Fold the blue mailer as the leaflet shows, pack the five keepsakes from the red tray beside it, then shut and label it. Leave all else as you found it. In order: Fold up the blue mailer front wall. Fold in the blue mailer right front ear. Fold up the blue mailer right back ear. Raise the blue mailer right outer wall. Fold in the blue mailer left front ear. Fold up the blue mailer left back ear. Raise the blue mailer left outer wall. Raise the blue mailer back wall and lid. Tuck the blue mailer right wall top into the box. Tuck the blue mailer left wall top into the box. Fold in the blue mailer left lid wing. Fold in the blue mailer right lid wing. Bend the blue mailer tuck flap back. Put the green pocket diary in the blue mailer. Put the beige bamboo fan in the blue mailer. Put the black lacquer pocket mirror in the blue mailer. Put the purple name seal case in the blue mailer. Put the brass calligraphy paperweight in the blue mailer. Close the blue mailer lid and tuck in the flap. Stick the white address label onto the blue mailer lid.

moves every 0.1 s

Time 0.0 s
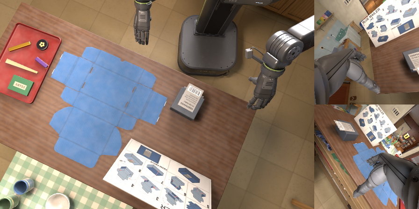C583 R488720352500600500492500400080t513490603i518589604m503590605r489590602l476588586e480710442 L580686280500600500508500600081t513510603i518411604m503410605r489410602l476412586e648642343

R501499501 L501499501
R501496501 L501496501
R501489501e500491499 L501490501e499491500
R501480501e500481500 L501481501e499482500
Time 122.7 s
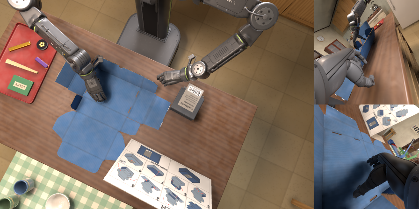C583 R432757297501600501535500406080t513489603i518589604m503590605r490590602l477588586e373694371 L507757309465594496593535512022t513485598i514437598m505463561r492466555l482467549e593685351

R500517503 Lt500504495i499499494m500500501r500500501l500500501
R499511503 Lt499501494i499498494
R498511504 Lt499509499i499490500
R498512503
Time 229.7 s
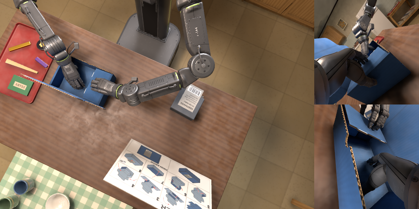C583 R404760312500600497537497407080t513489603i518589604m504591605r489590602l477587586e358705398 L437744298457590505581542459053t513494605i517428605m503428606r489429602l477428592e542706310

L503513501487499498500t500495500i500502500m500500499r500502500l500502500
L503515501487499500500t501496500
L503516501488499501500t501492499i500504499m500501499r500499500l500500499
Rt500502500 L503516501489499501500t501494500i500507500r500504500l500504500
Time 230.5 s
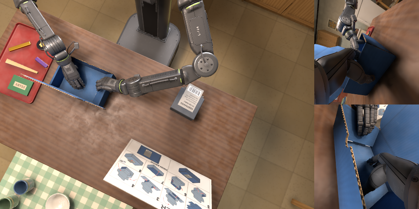C583 R404760312500600497537497407080t513489603i518589604m503591605r489590602l477587586e358705398 L439754298457588479583529452036t513483604i517435605m503435605r489438602l477437592e545705311

L498515500494497495500t500493499i501508499m500504500r500503500l500503500
Rt500505501m501493503 L497513500497497494500t501492499i500508499r500503500
L496511500498497494500t501490498i500507499m500503500l500502500
Rt500505501 L497510500t502488498i500506500m500503500r500502500l500502500
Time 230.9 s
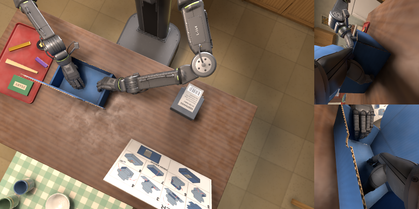C583 R404760313500600497537497407080t513490603i518589604m503591605r489590602l477587586e358704398 L438757298464589472586521454029t511482604i517440605m503439605r489442602l477440592e543701309

Rt500505501m501492502 L498507500499499498500t503486497i500506499m500504499r500502500l500502500
Rm501491502 L499504499498500499500t503485496
Rt500504500m502491502 L501500499496500499500t504483496i500506498m500503499r500502500l500502500
Rt500503500 L502496499494499499500t504483496i500507499e502489498
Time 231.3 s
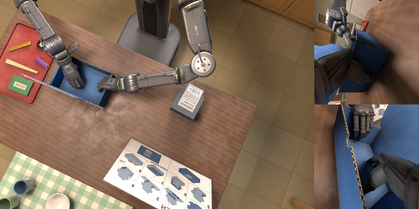C583 R404760313500600497537497407080t513490603i518589604m503591605r489590602l477587586e358704398 L439757298466589470587518454025t512480604i518441605m503442604r489444602l477442592e543700309

Rm502491503 L502493499492498499500t503482495i500509498m500503499r500502500l500502500
Rt500504501 L503491499492498499500t502481495i499511498m501505499
Rm501490503 L503491499492498499500t502481494i499513497m501506499r500503499l500502500
L503492498494498499500t501481494i499514497m500506499r500504499
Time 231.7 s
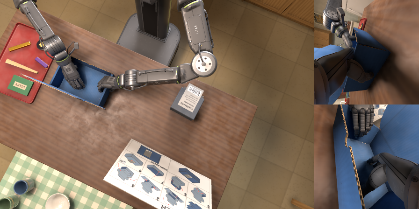C583 R404760312500600497537497407080t513489602i518589604m504591605r489590602l477587586e357705398 L440755297468587462588513455021t514476604i518442605m504443604r489445602l477444592e544697309

Rt499505501m500490503 L502494498496497497500t500480493i500515496m500508498l500503500
L502495498t500480493i499517495m500509497
L502496498498498497500t500479492i499518494m500510497r501504499l500502500
Rt498504501 L503496498499498498500t500478492i499519494l500502500
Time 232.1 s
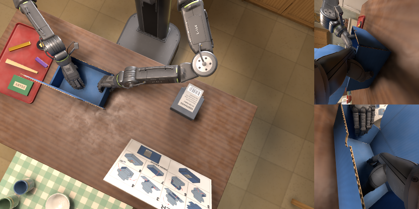C583 R404760312500600497537497407080t514490603i518589604m504592605r489590602l477587586e358704398 L440754297472586458590508456019t515474604i517442606m503444605r489446602l476447592e544697309

Rm500488503 L503497498499498498500t500476490i500520493m500511496r501504499
L503497498
L503497498499499499500t500475489i499519493m501511496r500504499l501502500
Rm500488503 L502497499m501510496r500504499
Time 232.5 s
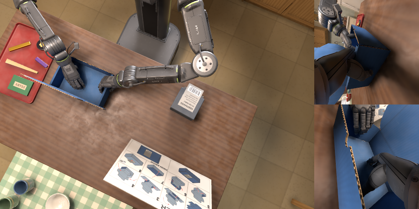C583 R404760312500600497537497407080t513489603i518589604m504591605r489590602l477587586e358704398 L441754296474586457591506458006t515468603i519451604m503450603r490449601l477449592e544697309

Lt500477489i498514495m501509497l500502500
Rt498505501 Lt500476488i498515494m500509496r500503499l500503499
Lt500474486i498516493m500510496
Lt501472485i498517492m500511495l501503499
Rm500487503
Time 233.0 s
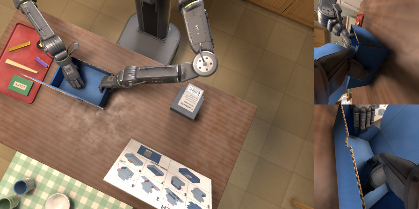C583 R405760312500600497537497407080t513490603i518589604m503591605r489590602l477587586e358704398 L441754296474586457591506458004t514468603i520452604m503451604r490450601l476450592e544697309

Lt501470483i497518492m501511495r500503499
Rt497504501 Lt500468482i493518492
Lt500467481i494519491m500511495
Rm500486503 Lt502466480i498521490m499513494r501504499l501502500
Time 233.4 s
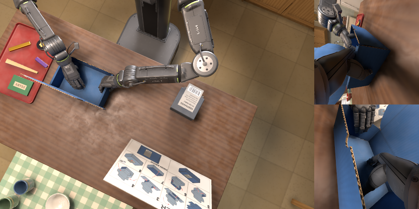C583 R405760312500600497537497407080t513490603i518589604m503591605r489590602l477587586e358705398 L441754296474586457591506458004t514468603i517452605m504451604r489450601l477450592e544697309

hold
Rt497504500 Lt503465478i500522489m502514493l503503499
Lt503464477l502503499
Rm501486502 Lt503463476i499522488m501514492r500505498
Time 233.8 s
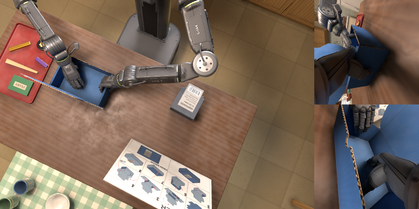C583 R405760312501600497537497407080t513490603i518589604m503591605r489590602l477587586e358705398 L441754296474586457590506458003t514468604i518452605m508452604r490451601l478451592e544697309

Lt503462475i499523488l501502499
hold
Rm501485503
Rm501485503
hold
Rm501484503
Li499522488m497515492r501505498l501501500
Rt497505501
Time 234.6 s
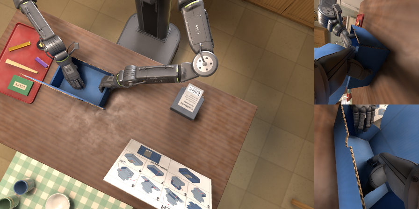C583 R405760312500600497537497407080t513490602i518589604m503591605r489590602l477587586e358705398 L441754296474586457590506458003t514468604i517453605m506452604r489451601l478451591e544697309

hold
Rm501483503 Lm503513493
hold
Rt496505501
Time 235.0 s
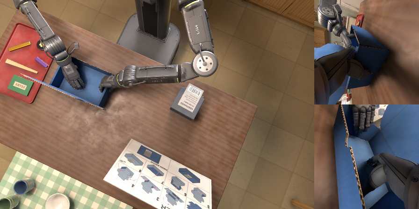C583 R405760312500600497537497407080t513489602i518589604m503591605r489590602l477587586e358705398 L441754296474586457590506458003t514468604i517453605m508452604r490451601l478450592e544697309

Lm497515491l499502499
Rm501483503
hold
hold
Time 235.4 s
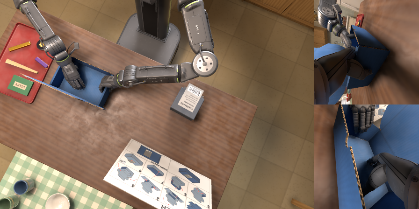C583 R405760312501600497537497407080t513489603i518589604m503591605r489590602l477587586e358705398 L441754296474587457590506458003t513468604i517453605m502452604r490451601l477451591e544697309

Rm501482503 Lt504463475m502514492
hold
hold
hold
Lm499515491
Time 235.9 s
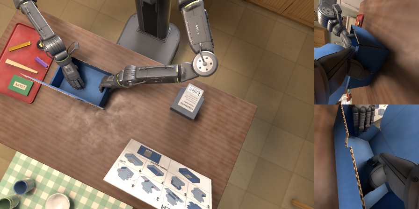C583 R405760312501600497537497407080t513489603i518589604m503590605r489590602l477587586e358705398 L441754296474586457590506458003t513468604i517453605m506452604r490451601l477451591e544697309

hold
hold
hold
Rm501481503
Rm501481502
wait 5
Lt504463476l499501500
hold
hold
hold
Rm501481502
hold
hold
Rm502480502
hold
Lt503464478i499521489l500502500
L500500499t501471484i499517492m501513493
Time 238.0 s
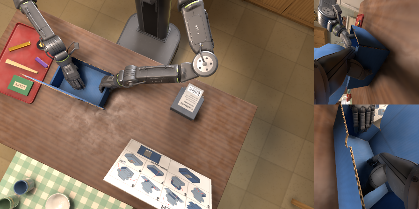C583 R405760312501600497537497407080t513489603i518589604m503590605r489590602l477587586e358705398 L441754296474586457590506458003t513468604i517453605m503452604r490451601l477451592e544697309

L500502499t499476488i499514493m501511493r501504498
L500505499t498479491i498511495m502510495r501503499
Rt496505500m501480502 L500507499t498481492i498510496m503508496l499501500
L500509499t498483494i501509497r500501499
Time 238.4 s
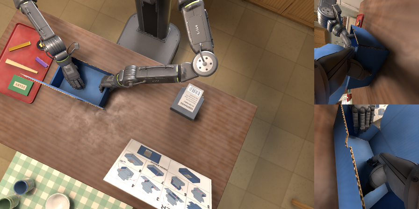C583 R405760312500600497537497407080t512490603i518589604m503590605r489590602l477587586e358705398 L441754296474586456590506458004t512469604i517453605m503453604r491452601l476451592e544697309

L499511499t499484494i500508497
L499512499r500501500
Rm502479502 L499513499t500485494i499507497r500501500l501502500
Rt498504501 L499513499t502485495r501500500
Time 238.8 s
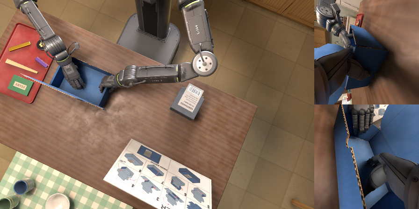C583 R405760312500600497537497407080t511490602i518589604m502591605r489590602l477587586e358705398 L441755297474586456591506458004t510470604i518453605m504453603r490451601l476451592e543698309

L499514499i500506498m500507497r500501500
Rt499504501 L500515498500499498500t505482493i500507497m500503500r499500500l501502499
Rm503479502 L500515498r499499500
L500515498r499500500
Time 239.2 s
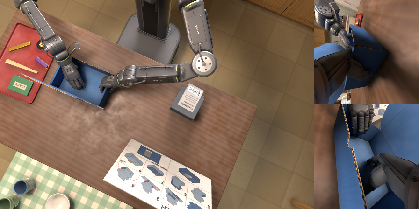C583 R405760312500600497537497407080t511490602i518589604m503590605r489590602l477587586e358705398 L441756297475586456591506459005t509470604i518454604m503453604r490451601l476452592e543699309

hold
Rt500503501 L500514498500500499500i499507498l501501500
Rm503478502 Lt505485495i499506498m500503499
L499514498t502494498i500503499m500501499l500501500
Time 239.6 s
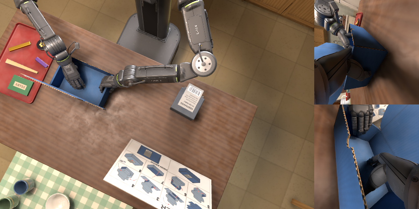C583 R405760312500600497537497407080t512490603i518589604m503590605r489590602l477587586e358705398 L441756297476587456591505459005t509470604i518453605m503453605r489451601l476452592e543699309

Lt500501500i501500500m500499500r500499500l500500499
Rt500503500 Lt500501500i501499500l500499500
Rt501503500 Lt500501500i500498500m500498500r500497500l500498500
Lt501501500i500497500m500497500r500497500l500497500
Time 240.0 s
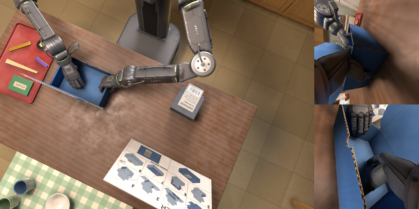C583 R405760312500600497537497407080t512490602i518589604m504590605r489590602l477587586e358705398 L441757297476587457591505459009t508474604i519452604m503452605r489450601l476451592e542699309

Rt501504501 Lt501502500i500496500m500496500r500497500l500496500
hold
Li500499500
R499512503
hold
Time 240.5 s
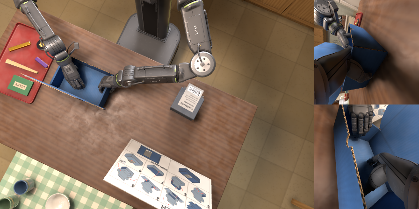C583 R405760312500600497537497407080t513490603i518589604m504590605r489590602l477587586e358705398 L440757297476587458591505459015t509476604i518449604m503448605r489447601l476447592e542699309

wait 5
Rm501477501
hold
Rt501503501 Li500499500m500499500l500498500
Lt502500500i500498500r500499501l500496500
Li499497501m500498501
Lt503500501r500499501l501498500
Rm501479502 Lr500499500
Rt501503500m501480502
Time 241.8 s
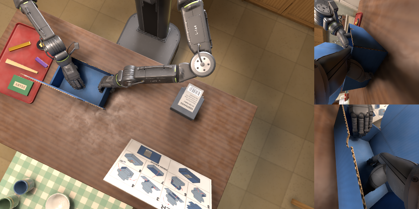C583 R405760312500600497537497407080t513490603i518589604m504588605r489590602l477587586e358705398 L440757297476587457591505459017t512476605i518446605m503446605r489446602l477443592e542699309

Lt501500500
hold
hold
hold
Rm501480502
hold
hold
Rt502503501
Rm501480503
hold
Rm501481503
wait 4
Rm500482502 L502507497t500504500i500496500m500496500r500496500l500497500
L502503497498501501500t500509500i500490500m500491500r500491500l500491500
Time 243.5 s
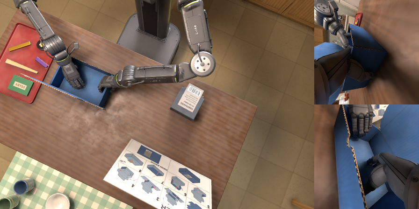C583 R405760312500600497537497407080t513491603i518589604m504589606r489590602l477587586e358705398 L440757297476587458591505459019t512476605i518445605m503445606r489445602l477443592e542699309

L502500497t500511500i500489500m500490500r500490500l500490500
L502496497499501502500t500508500l500492500
L502492498500501502500
Rm500483502 L501489499501501501500e502490499
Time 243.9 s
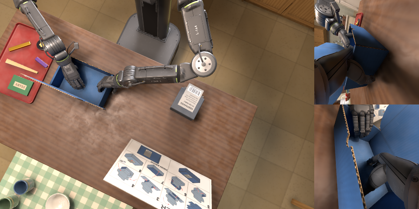C583 R405760312500600496538497407080t513490603i518589604m504588606r489590602l477587586e357705398 L441755296475587457591505458039t512486605i518435605m503435606r489435602l477433592e543698309

L499488500502501500500e499488498
L498487500504500498500
Rm500485502 L497484499509499495500
L497480498514499493500t500502500i500498500m500498500r500498500l500498500
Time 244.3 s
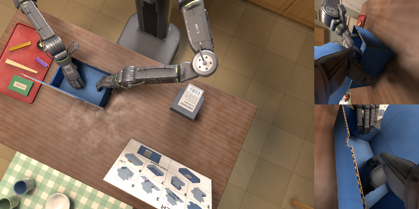C583 R405760312500600497538497407080t513490603i518589604m504588606r489590602l477587586e358704398 L441751296477589461591506459040t512487605i518435605m503435606r489435602l477432592e542693308

L497476498519499491500t500507500i500493500m500492500r500492500l500493500
L497472497521499492500t500513500i500488500m500487500r500487500l500489498
Rm500486502 L498470496522498493500t500516500i500484500m500484500r500484500l500487496
L501470494522497495500t500517498i500486499m500483499r500484500l500488495
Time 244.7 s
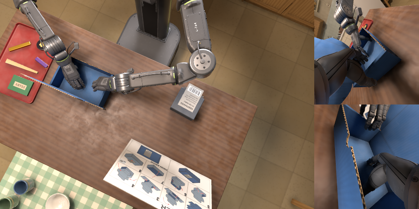C583 R405760312500600497538497407080t513490603i518589604m504588605r489590602l477587586e358704398 L440742296486597482592506461064t512499605i518422606m503423606r489422602l477422591e538689306

L509474489520495500500t500512498i500490499r500490500
Rm499487502 L518480483517491506500i500494499r500493500l500494497e518502504
L526490478512488511500
L531498476507486515500
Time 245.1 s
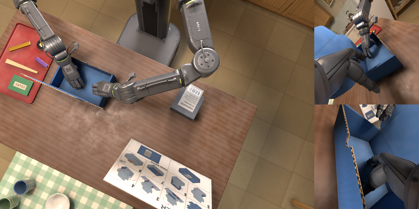C583 R405760312500600497538497407080t513490603i518589604m504588605r489590602l477587586e358704398 L445734292482598502594517472081t512511603i518411604m503411605r489410602l477413586e543689307

Rm500488502 L533503475504485516500
Rm500488502 L533505475502484517500
L533506475502484517500
L533507475502484517500
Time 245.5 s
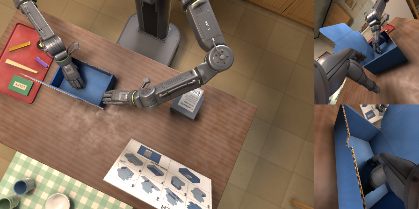C583 R405760312500600497538497407080t513491603i518589604m503588605r489590602l477587586e358704398 L456735283463593501592537490081t512511603i518411604m503411605r489410602l477412586e557695314

Rm500489502 L532507474502484517500
L529507471502485516500
L516507463501488513500e503518507
L501508457501491509500
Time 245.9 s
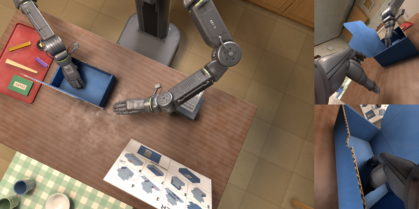C583 R405760312500600497538497407080t513491603i518589604m503589605r489590602l477587586e358704398 L465737273446584495584554506081t512511603i518411604m503411605r489410602l477412586e565702320

Rm500489503 L483507464
L470505477
Rm500490503 L462502495
L461501507
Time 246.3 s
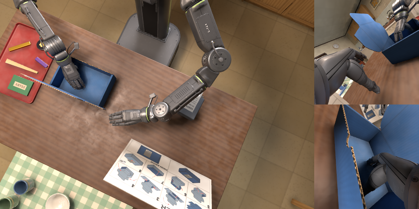C583 R405760312500600497538497407080t513491603i518589604m504589605r489590602l477587586e358704398 L458739263443582494581557510081t512511603i518411604m503411605r489410602l477412586e555706316

L472500510
Rm499490503 L485500506
hold
Rm499491503
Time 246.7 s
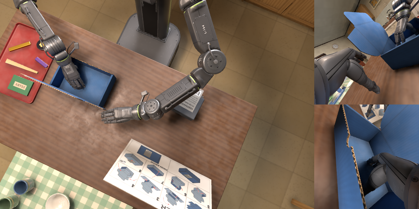C583 R405760312500600497538497407080t513491603i518589604m503589605r489590602l477587586e358704398 L451738266443582493581557510081t512511603i518411604m503411605r489410602l477412586e552706314

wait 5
Rt502503501m500492503
hold
hold
hold
Rt502502500 L499500500
Rm499493502
hold
hold
Rt502502501
Rm499493502
hold
Rm499494502
hold
hold
hold
